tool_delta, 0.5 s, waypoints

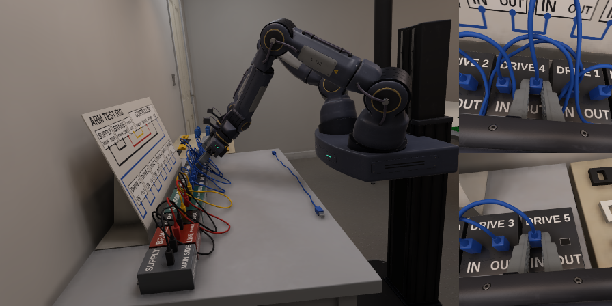R -153 299 1352, -75 67 -1, -1 0 100, 15. L -147 299 1053, -75 67 -2, -2 0 100, 15. Base. Camera 371, -3 25 97, 99 10 0

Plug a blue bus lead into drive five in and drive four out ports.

R489499510500499500485 L489500509500498500485 B500500500
